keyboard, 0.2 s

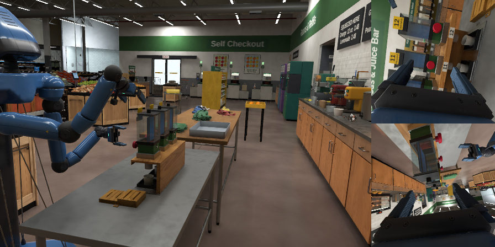R -249 136 1375, 26 56 78, -95 0 32, 94. L -374 397 1693, 83 -1 -55, 1 100 0, 94. Base. Camera 634, 0 18 98, 100 -3 0

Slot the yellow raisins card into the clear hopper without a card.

esc
